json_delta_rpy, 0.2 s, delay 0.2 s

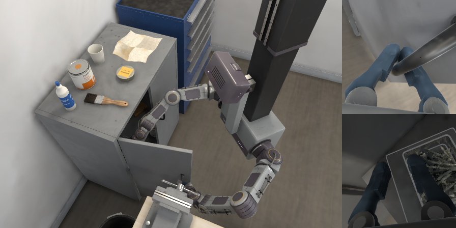R 654 -230 60, 81 15 -57, 18 -98 -1, 21. L 420 72 73, 17 -79 -59, -98 -21 0, 0. Camera 611 547 1464, -19 -54 -82, -92 39 -4

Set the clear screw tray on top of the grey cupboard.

{"right": {"position": {"x": -39.8, "y": 12.4, "z": 15.2}, "grip": 0.18}}
